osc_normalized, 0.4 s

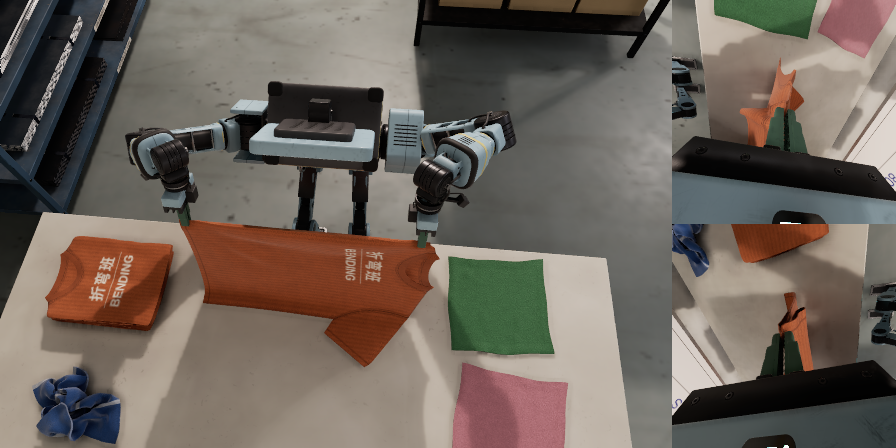R 482 -329 1164, 34 0 -94, -94 1 -34, 5. L 489 300 1164, 34 -1 -94, 94 -2 34, 4. Base. Camera 1093 173 2418, -45 -7 -89, -10 99 -3

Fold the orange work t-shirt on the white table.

[0.000, -0.002, 0.276, 0.000, 0.000, 0.000, 0.89, -0.010, -0.004, 0.271, -0.002, -0.010, 0.013, 1.00, 0.000, 0.000, 0.000]
